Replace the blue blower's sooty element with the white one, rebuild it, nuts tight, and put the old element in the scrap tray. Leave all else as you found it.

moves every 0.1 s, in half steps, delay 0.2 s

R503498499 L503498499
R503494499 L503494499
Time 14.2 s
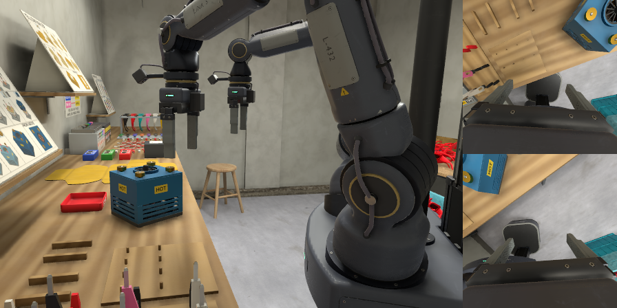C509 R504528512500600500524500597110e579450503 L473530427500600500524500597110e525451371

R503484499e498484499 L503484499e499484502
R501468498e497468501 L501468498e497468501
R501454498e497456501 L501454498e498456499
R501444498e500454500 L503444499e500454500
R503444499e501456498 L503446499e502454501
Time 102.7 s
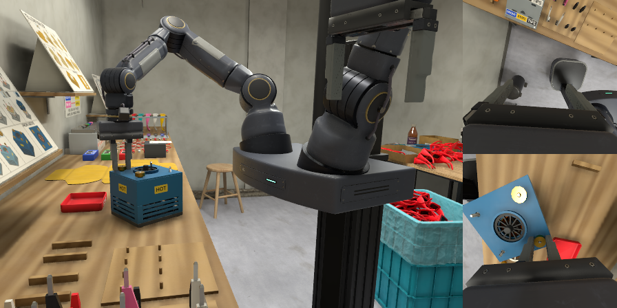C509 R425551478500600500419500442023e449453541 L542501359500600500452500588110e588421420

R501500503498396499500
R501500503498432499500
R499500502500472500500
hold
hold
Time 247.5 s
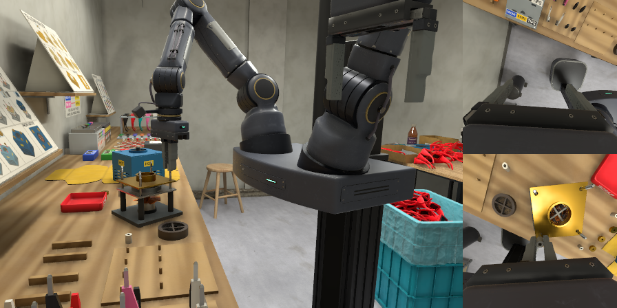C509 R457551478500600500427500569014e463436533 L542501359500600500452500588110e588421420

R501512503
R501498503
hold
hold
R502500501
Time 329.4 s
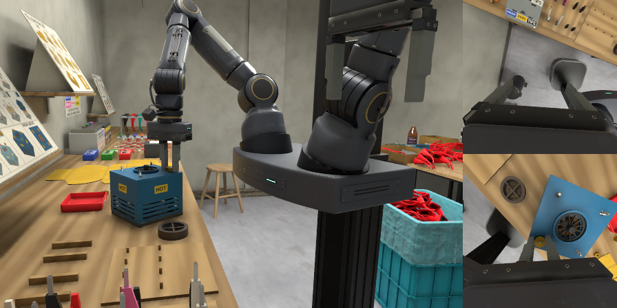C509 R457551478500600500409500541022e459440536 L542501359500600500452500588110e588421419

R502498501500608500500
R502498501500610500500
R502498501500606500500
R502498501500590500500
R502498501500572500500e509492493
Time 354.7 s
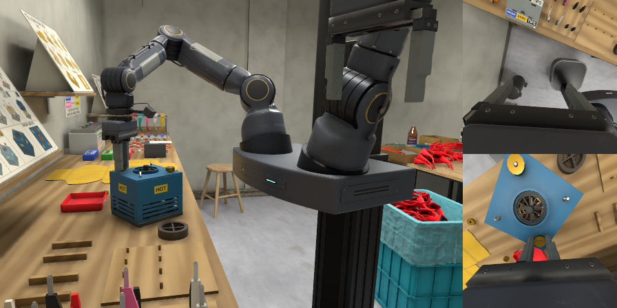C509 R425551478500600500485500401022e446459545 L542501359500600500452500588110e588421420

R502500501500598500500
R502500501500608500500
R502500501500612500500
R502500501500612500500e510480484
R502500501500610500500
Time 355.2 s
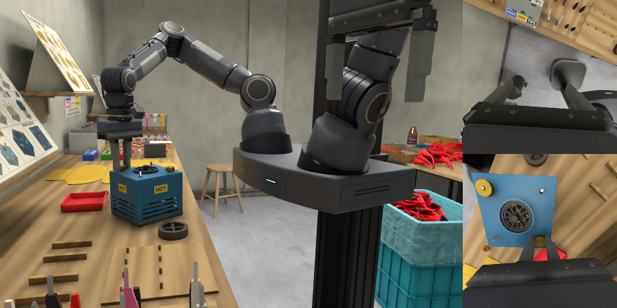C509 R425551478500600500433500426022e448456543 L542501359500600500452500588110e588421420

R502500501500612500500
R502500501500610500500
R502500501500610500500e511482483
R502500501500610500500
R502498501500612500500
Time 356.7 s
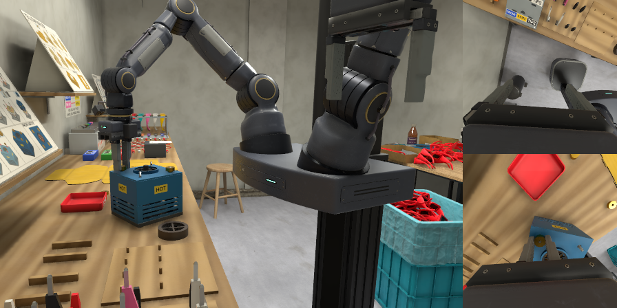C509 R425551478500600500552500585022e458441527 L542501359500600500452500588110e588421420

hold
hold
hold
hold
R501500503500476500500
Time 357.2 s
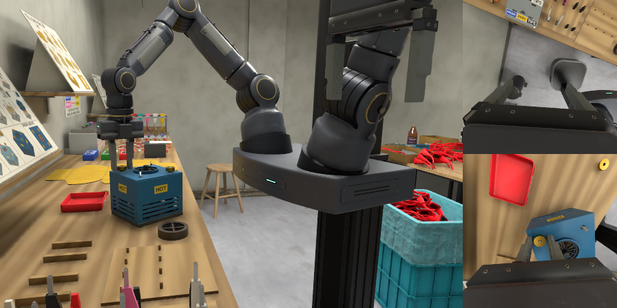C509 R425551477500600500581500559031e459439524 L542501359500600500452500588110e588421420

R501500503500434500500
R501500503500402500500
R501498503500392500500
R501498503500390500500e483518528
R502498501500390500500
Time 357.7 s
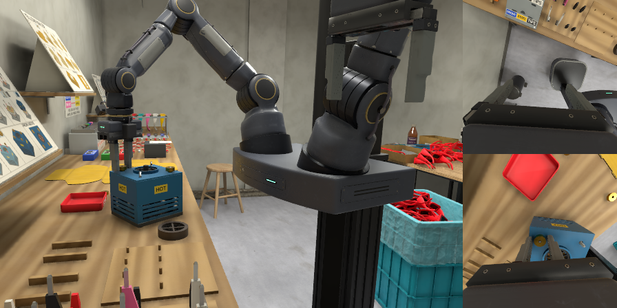C509 R425551478500600500543500590031e458441527 L542501359500600500452500588110e588421420

R501500503500388500500
R502500501500390500500
R501500503500388500500e484522526
R500498500500390500500
R499498502500390500500
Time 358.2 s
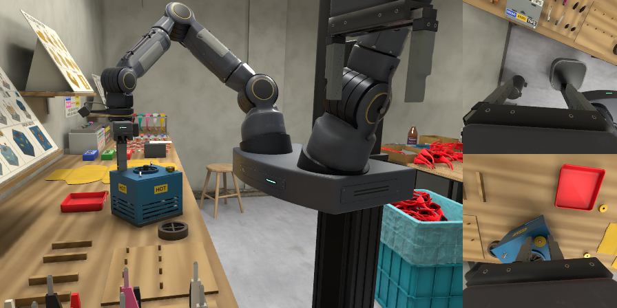C509 R425551477500600500450500586031e454445533 L542501359500600500452500588110e588421420

R502500501500388500500
R502500501500390500500
R502498501500390500500e485524522
R501498503499390502500
R501500503500390500500
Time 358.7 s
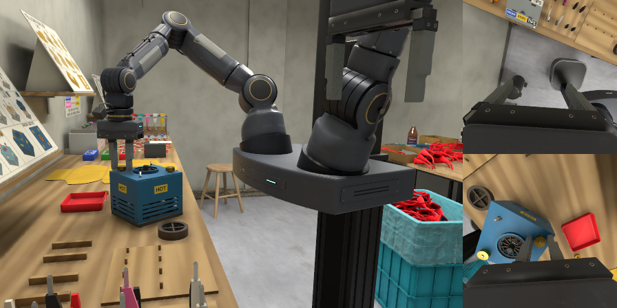C509 R425551477500600500401500516031e451450538 L542501359500600500452500588110e588421420

R502500501500388500500
R502498501500388500500e487526519
R502498501500390500500
R501498503500388500500
R502500501500414500500
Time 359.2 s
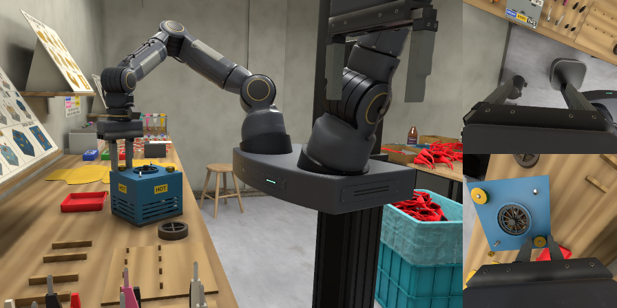C509 R425551478500600500440500420031e448456543 L542501359500600500452500588110e588421420

R501500503500454500500
hold
hold
R502500501
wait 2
R502498501499500502479
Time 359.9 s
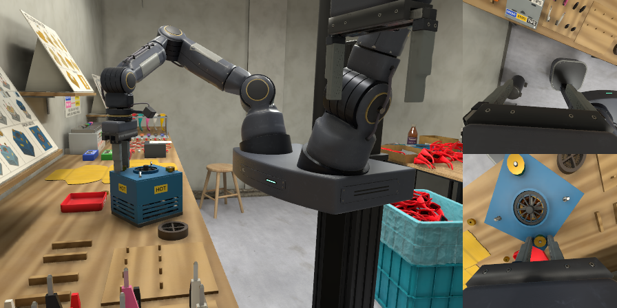C509 R425551478500600500484500401031e446459545 L542501359500600500452500588110e588421420

hold
hold
hold
hold
hold
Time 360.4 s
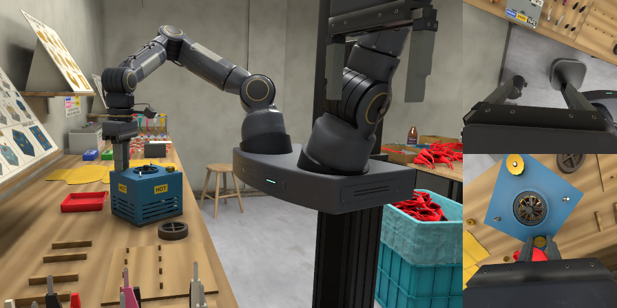C509 R425551478499600500484500401023e446459545 L542501359500600500452500588110e588421420

R502500501500524500500
R502500501500564500500e502492494
R502500501500596500500
R502500501498608499500
R501500503498612499500
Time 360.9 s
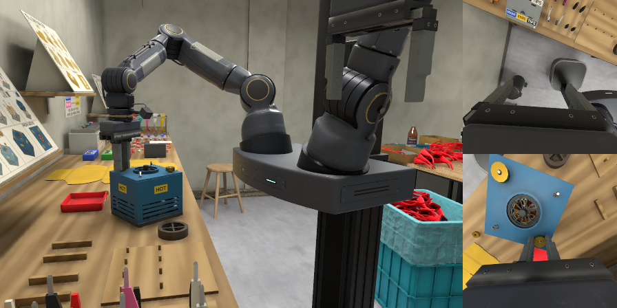C509 R425551478499600500457500410022e447458545 L542501359500600500452500588110e588421420

R501500503498612499500e510480484
R501500503500612500500
R501498503500612500500
R502498501500612500500
R502498501500610500500e510484484
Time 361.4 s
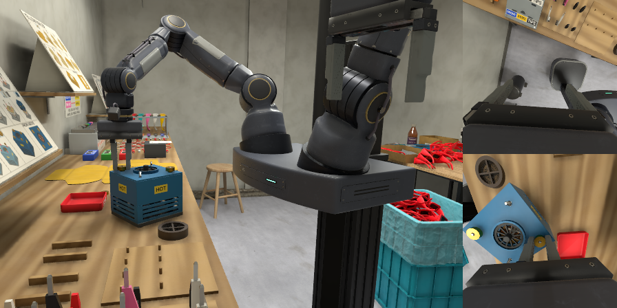C509 R425551477500600500401500486022e449452541 L542501359500600500452500588110e588421420

R502498501500608500500
R502498501498612499500
R502498501498610499500
R502498501500610500500
R502498501500614500500
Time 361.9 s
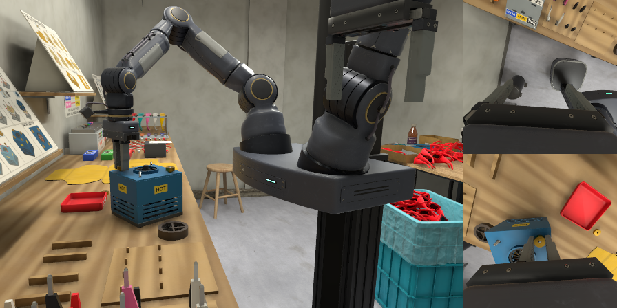C509 R425551478500600500433500574022e453447535 L542501359500600500452500588110e588421420

R502498501500612500500e511486481
R502498501500610500500
R502498501500610500500
R502498501500612500500
R502498501500612500500
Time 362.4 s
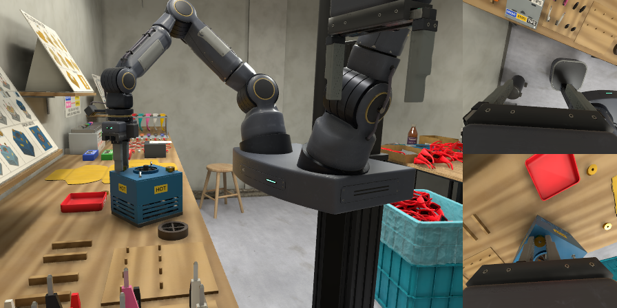C509 R425551478500600500525500597022e456443530 L542501359500600500452500588110e588421420

R502498501500588500510
R502498501499544502509
hold
hold
hold
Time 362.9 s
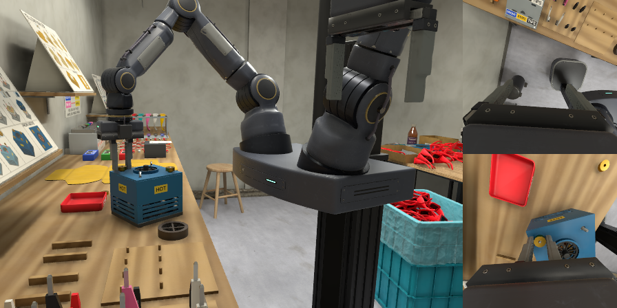C509 R425551477500600500581500558031e460439524 L542501359500600500452500588110e588421420

hold
R501500503500476500500e491508512
R502500501500434500500
R501500503500402500500
R501498503500390500500
R501498503500390500500
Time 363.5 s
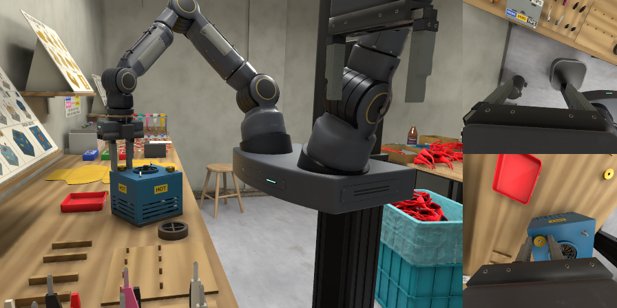C509 R425551477499600500568500573031e458440526 L542501359500600500452500588110e588421420

R502498501500390500500e482520525
R502500501500390500500
R501500503500390500500
R501500503502390501500
R502498501502390501500
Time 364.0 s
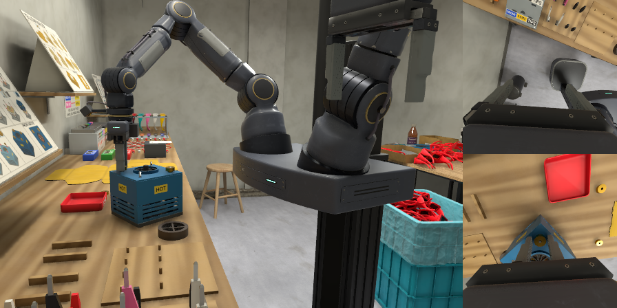C509 R425551477500600500477500597031e455444532 L542501359500600500452500588110e588421420

R502498501500390500500e485524524
R502498501500390500500
R501500503500392500500
R500498500500390500500
R501500503500390500500e486524521
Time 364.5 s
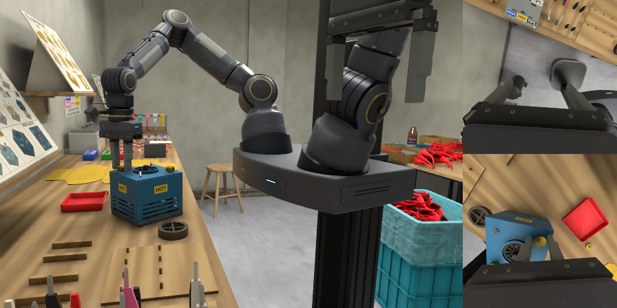C509 R425551478500600500406500535031e451449538 L542501359500600500452500588110e588421420

R501500503500388500500
R501500503500386500500
R500498500500388500500
R502498501499390502500e488526517
R502498501499390502500
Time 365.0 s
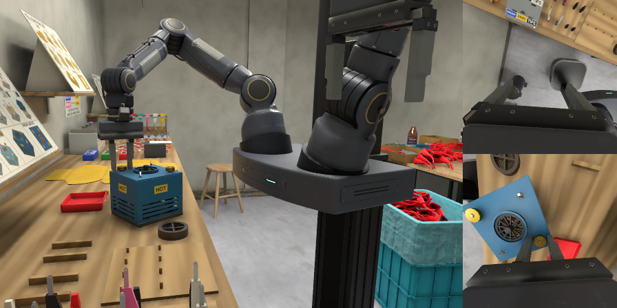C509 R425551478500600500419500441031e448455542 L542501359500600500452500588110e588421420

R501500503500414500500
R502500501500454500500
R502500501
hold
hold
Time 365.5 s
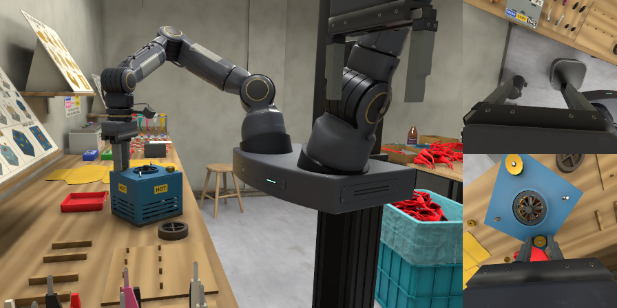C509 R425551478500600500484500401031e446460546 L542501359500600500452500588110e588421420

R502498501500500500479
hold
hold
hold
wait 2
R502500501500524500500
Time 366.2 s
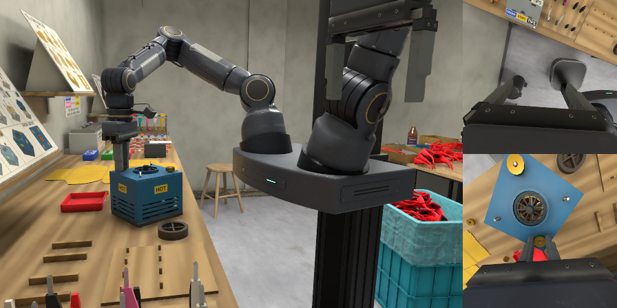C509 R425551478500600500485500401023e446460546 L542501359500600500452500588110e588421420

R502500501500564500500
R502500501500596500500e506484489
R502500501500608500500
R502500501500610500500
R501500503500610500500
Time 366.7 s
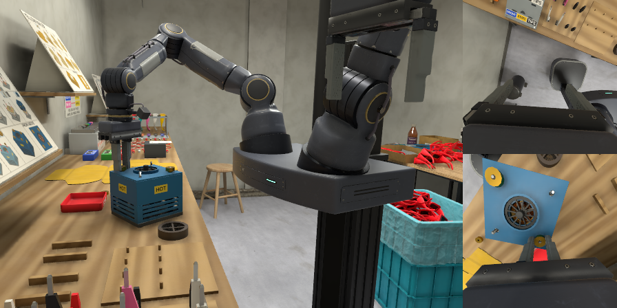C509 R425551478500600500448500414022e447457544 L542501359500600500452500588110e588421420

R501500503500608500500e510482484
R501500503500610500500
R502500501500612500500
R502500501500608500500
R502500501500610500500e511482483
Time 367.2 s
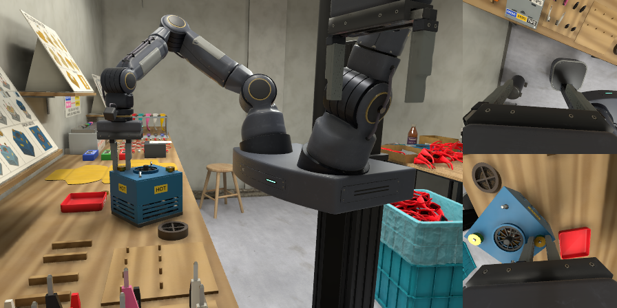C509 R425551478500600500400500495022e450452540 L542501359500600500452500588110e588421420

R502500501500610500500
R502498501500612500500
R502498501500608500500
R502498501500610500500e511484481
R502498501500610500500
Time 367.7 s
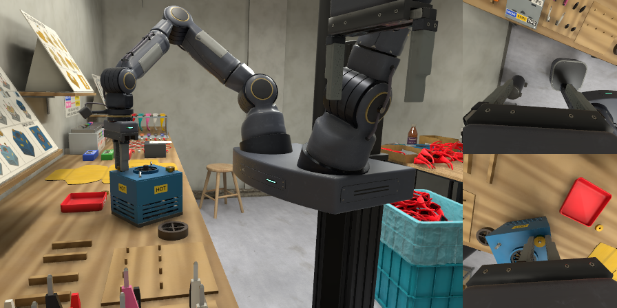C509 R425551478500600500439500580022e453446534 L542501359500600500452500588110e588421420

R502498501500602500500
R502498501500582500500
R502498501500566500500
R502498501500560500500
R502498501499546502500
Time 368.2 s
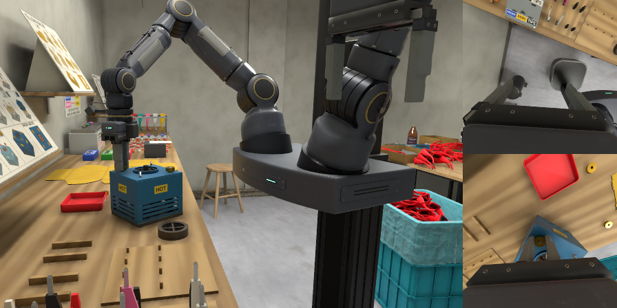C509 R425551478500600500523500597022e456442529 L542501359500600500452500588110e588421420

R502498501499526502500
hold
hold
R502498501500502500510
hold
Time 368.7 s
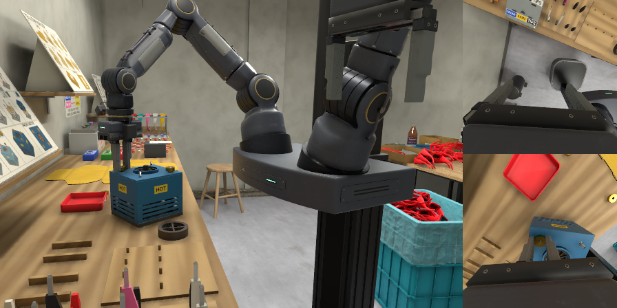C509 R425551478500600500551500586022e458441527 L542501359500600500452500588110e588421420

hold
hold
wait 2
R501496503
R501480503
R502464505500498500500e512490519
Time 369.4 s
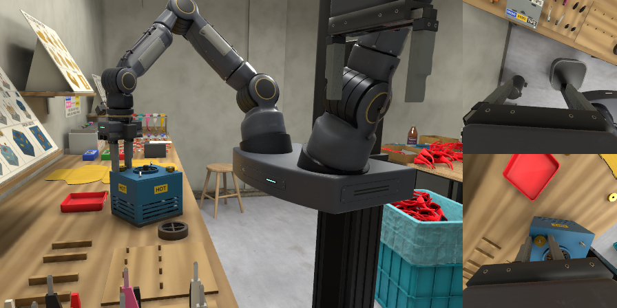C509 R425551477500600500552500585032e458441527 L542501359500600500452500588110e588421420

R505462517500490500500e515488529
R508474531500478500500e516488533
R513488541500468500500
R515496546500464500503
R516498550500462500500
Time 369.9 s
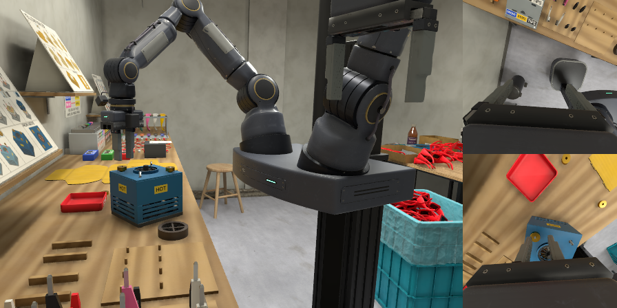C509 R426544481500600500543500590032e461438532 L542501359500600500452500588110e588421420

R515498552500462500500
R515500552500462500500
R515500552500462500500
R516498550500464500500
R516498550500462500500
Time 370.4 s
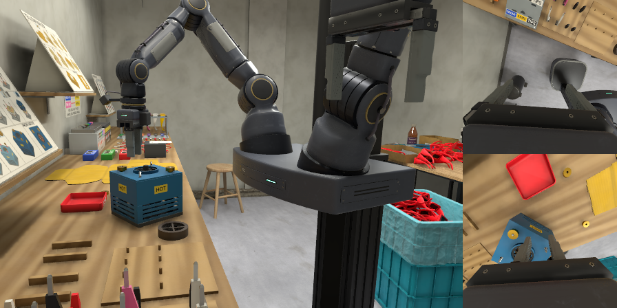C509 R429544493499600500514500599035e466435541 L542501359500600500452500588110e588421420

R516500550501462498500
R514502550501462498500
R515504548500462500500
R513508545500462500500
R514512543500462500500
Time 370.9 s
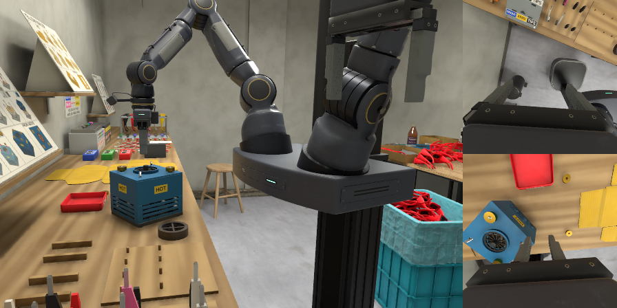C509 R433545507500600500477500597035e471433549 L542501359500600500452500588110e588421420

R514518543500464500500
R516532549500466500500
R516546555502464501500
R516560555502464501500
R517570553500462500500e470532525
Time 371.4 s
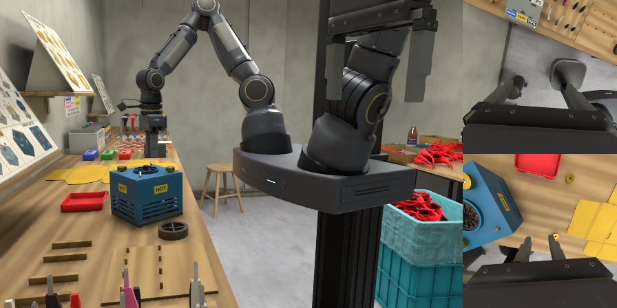C509 R436550518500600500447500585035e474433555 L542501359500600500452500588110e588421419

R516574550500462500500e464538528
R516574550499462502500
R513566545499466502500
R512556538500472500500
R508536526502482501500
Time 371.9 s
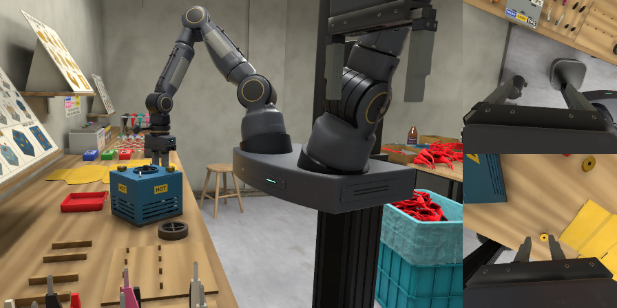C509 R440569531500600500422500562035e467441560 L542501359500600500452500588110e588421419

R505520515502490501500
R504506506
R501502503500498500500
hold
hold
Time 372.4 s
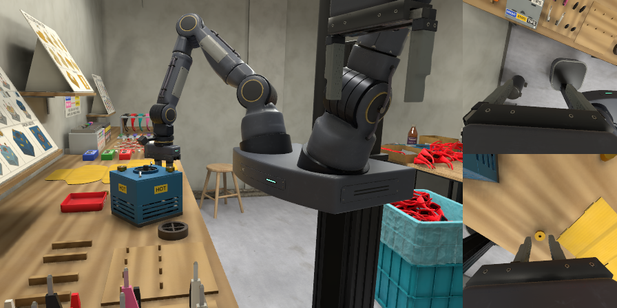C509 R441576536500600500415500552035e462446562 L542501359500600500452500588110e588421419

R502498501
hold
R502500501
R502512501
R502524501
R502528501
R502524501
R502518501
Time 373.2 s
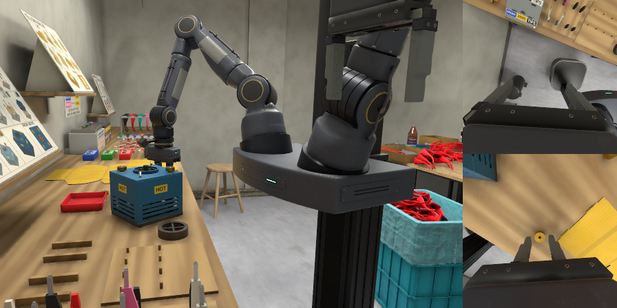C509 R441578536500600500415500552035e460448562 L542501359500600500452500588110e588421419

R502510501
R502504501
hold
hold
R502498501499500502475
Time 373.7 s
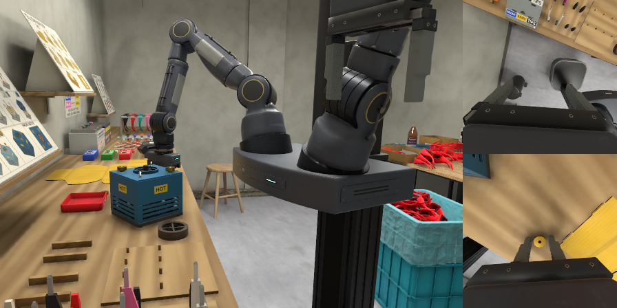C509 R441583536500600500415500552035e457451561 L542501359500600500452500588110e588421419

R502500501
R502500501500500500500
hold
hold
hold
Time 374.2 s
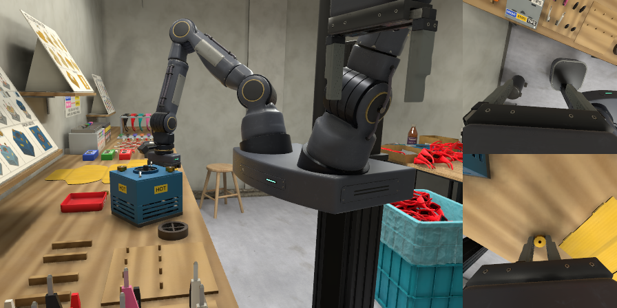C509 R441583536500600500415500552023e457451560 L542501359500600500452500588110e588421419

R502478501
R503458499500498500500
R503452492500492500500
R503456486500482500500
R501462479500472500500
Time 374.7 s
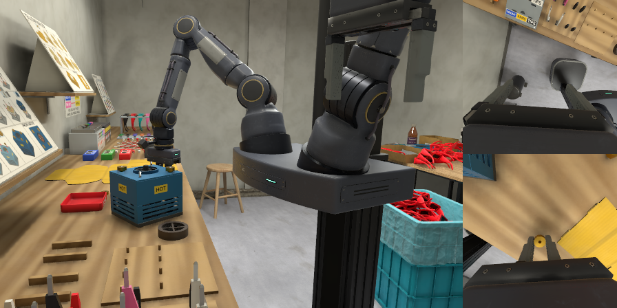C509 R441577536500600500414500551023e460448561 L542501359500600500452500588110e588421419

R501466475500464500500
R502468471500460500500
R502468471500460500500
R504468472500460500500
R502468471500460500500e513492505
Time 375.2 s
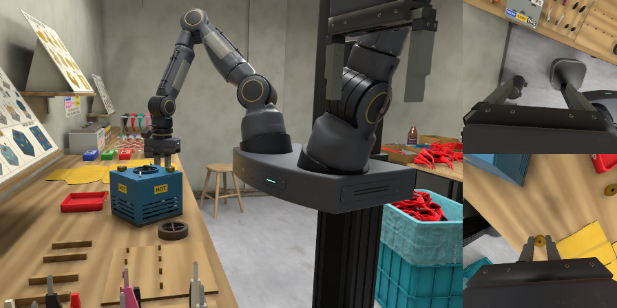C509 R441568530500600500403500525023e466443562 L542501359500600500452500588110e588421419

R502468471500460500500
R501470473500460500500
R502468471498460499500
R503468469498460499500
R502470471500462500500
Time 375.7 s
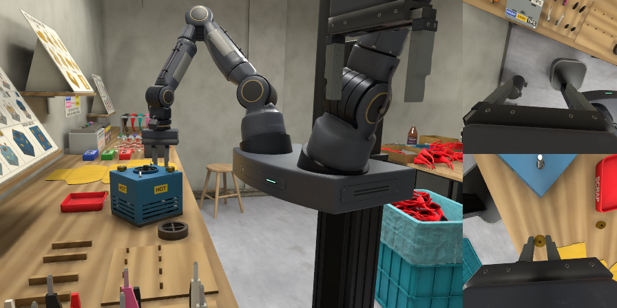C509 R442560522500600500401500489023e469440562 L542501359500600500452500588110e588421419

R502468471500460500500
R502468471500460500500
R502468471499460502500
R504470472499460502500
R504470472500460500500
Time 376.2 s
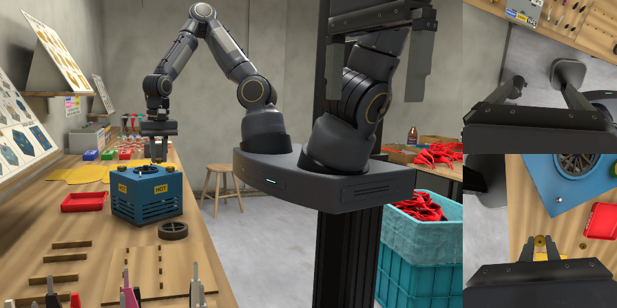C509 R442552515500600500410500456023e471438561 L542501359500600500452500588110e588421419

R502470471500460500500
R502470471500460500500
R502474471500462500500
R503480469500460500500
R502486471500460500500e483512500
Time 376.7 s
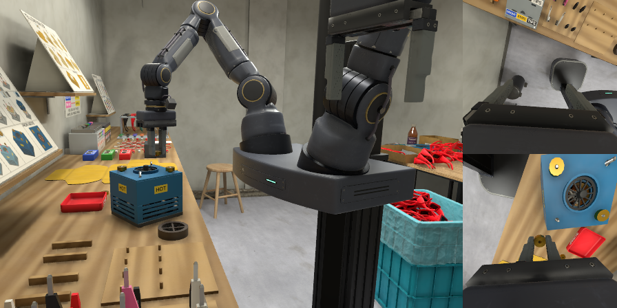C509 R442545507500600500432500427023e472437560 L542501359500600500452500588110e588421419

R501492473500460500500
R501496473498460499500
R501498473500460500500
R503498474500462500500
R503498474500462500500
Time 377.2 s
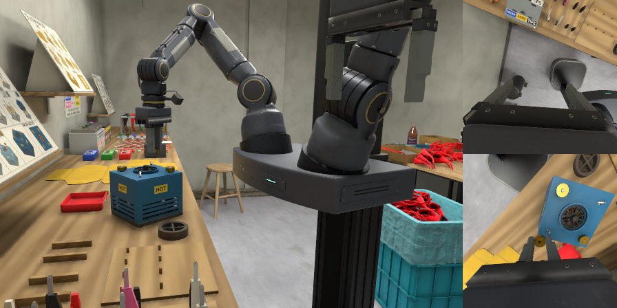C509 R442543499500600500462500408023e468439559 L542501359500600500452500588110e588421419

R502502482500474500500
R502506490499486502500
R503506497
hold
hold
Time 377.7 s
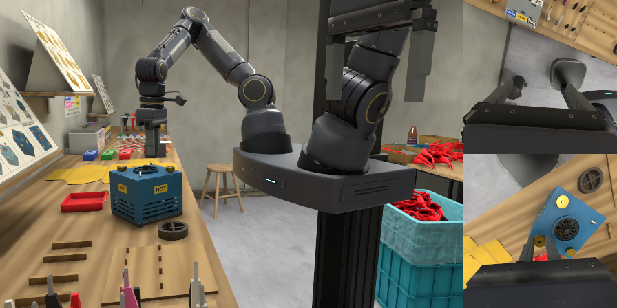C509 R442543494500600500485500401023e463442557 L542501359500600500452500588110e588421420

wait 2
R499502502
R497504501
R496506501
R496506501
R497506501
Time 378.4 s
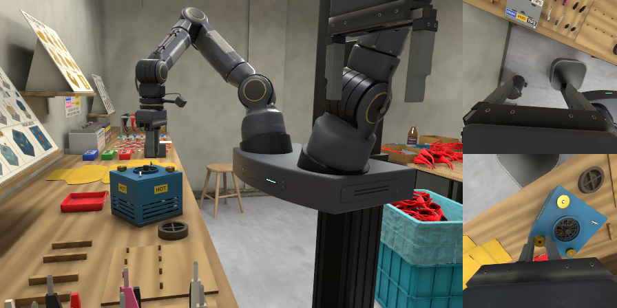C509 R442544494499600500484500401023e463443557 L542501359500600500452500588110e588421419

R497508501
R497508501
R499508502
R501510503
R501510503
